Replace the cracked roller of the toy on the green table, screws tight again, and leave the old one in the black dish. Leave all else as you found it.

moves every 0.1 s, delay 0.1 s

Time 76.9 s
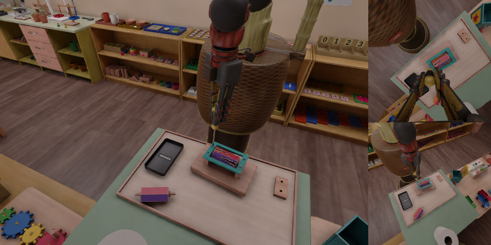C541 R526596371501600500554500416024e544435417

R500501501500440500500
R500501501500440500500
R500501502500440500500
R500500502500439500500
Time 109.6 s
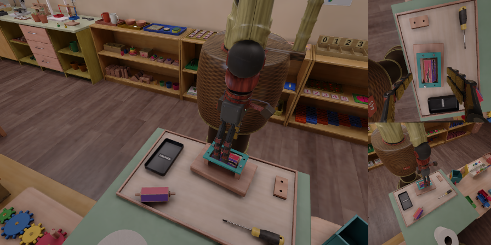C541 R536618360500600500447500415097e549460413

hold
hold
R499499501
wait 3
R500505501
R500512502
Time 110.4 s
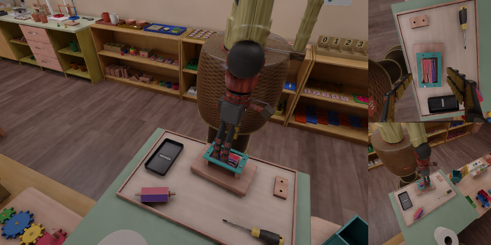C541 R535618360500600500447500415097e549460413

R500518502
R500520502
R500516502
R500510502
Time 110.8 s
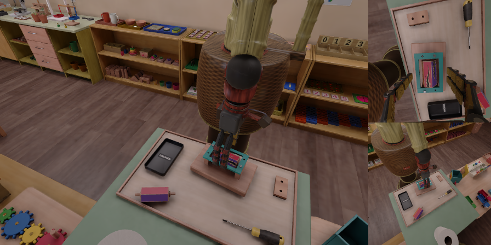C541 R536626360500600500447500415097e548464408

R500504502
hold
hold
R499498501500500500474
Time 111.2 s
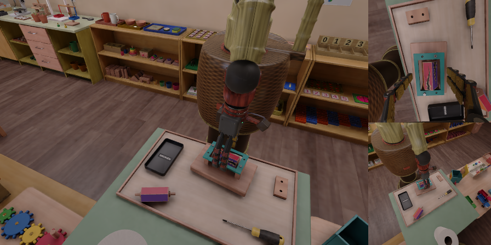C541 R536629360500600500447500415097e547466407

hold
hold
hold
hold
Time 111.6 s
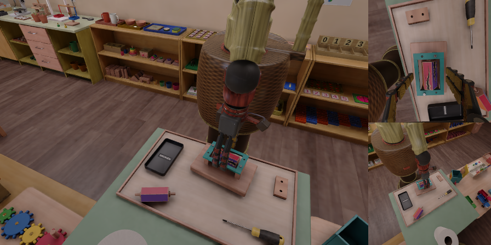C541 R535629360500600500447500415089e547466407

hold
R500499501
hold
hold
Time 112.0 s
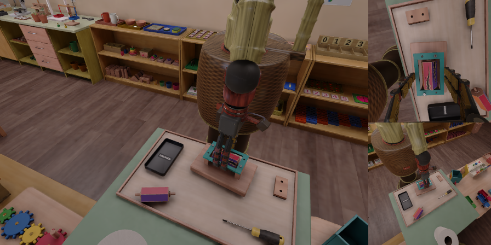C541 R536628360500600500447500415082e547466407

hold
R500498501
R500497501
R499495501
R499494501
